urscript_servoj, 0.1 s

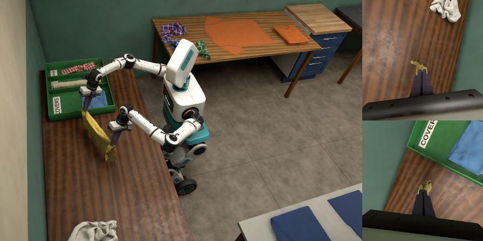R joints 109 16 -95 54 97 -80 -70, 668 -101 205, 35 13 -93, -87 -31 -38, 2. L joints 113 39 -92 94 87 -95 -18, 555 221 207, 36 13 -92, 87 31 38, 2. Torso joints 260. Base. Camera 690 1252 1606, -32 -59 -74, -93 34 12
servoj([1.9028, 0.2708, -1.6518, 0.9472, 1.6969, -1.4004, -1.2221]) # right
rq_move(251) # right
servoj([1.9665, 0.6787, -1.6001, 1.6326, 1.5152, -1.6630, -0.3062]) # left
rq_move(251) # left
set_torso([0.260])
set_base([0.000, 0.000, 0.0000])

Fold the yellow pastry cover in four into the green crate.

servoj([1.9028, 0.2746, -1.6516, 0.9528, 1.6969, -1.4004, -1.2204]) # right
rq_move(255) # right
servoj([1.9666, 0.6795, -1.6000, 1.6342, 1.5156, -1.6628, -0.3057]) # left
rq_move(255) # left
set_base([0.000, 0.000, -0.0004])
